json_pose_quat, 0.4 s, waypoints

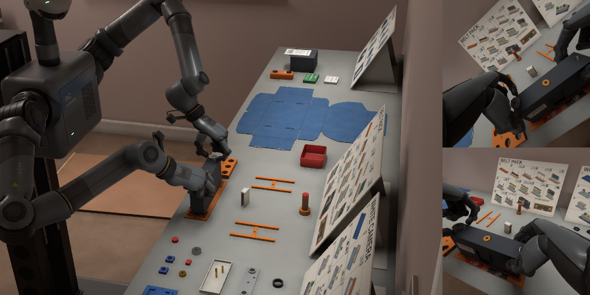R 510 -92 920, 2 50 -86, 100 -2 1, 34, tips 17 21 124, 26 71 124, 6 71 124, -14 43 56. L 514 58 937, 0 -1 -100, -100 8 0, 18, tips 17 -22 107, 26 -70 109, 6 -44 74, -13 -40 66. Base. Camera 929 -1412 1789, -23 85 -47, 97 24 -3
{"right": {"position": [0.510, -0.092, 0.920], "rotation": [0.180, -0.690, -0.675, -0.189], "gripper": 0.034, "thumb": [0.017, 0.021, 0.124], "index": [0.026, 0.071, 0.124], "middle": [0.006, 0.071, 0.124], "ring": [-0.014, 0.043, 0.056]}, "left": {"position": [0.514, 0.058, 0.937], "rotation": [0.006, 0.679, -0.734, 0.004], "gripper": 0.018, "thumb": [0.017, -0.022, 0.107], "index": [0.026, -0.070, 0.109], "middle": [0.006, -0.044, 0.074], "ring": [-0.013, -0.040, 0.066]}, "base": [0.000, 0.000, 0.000]}

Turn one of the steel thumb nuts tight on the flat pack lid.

{"right": {"position": [0.510, -0.093, 0.918], "rotation": [0.178, -0.691, -0.674, -0.190], "gripper": 0.019, "thumb": [0.021, 0.053, 0.114], "index": [0.025, 0.054, 0.120], "middle": [0.006, 0.055, 0.119], "ring": [-0.013, 0.042, 0.057]}, "left": {"position": [0.511, 0.057, 0.936], "rotation": [0.006, 0.922, -0.387, 0.003]}}
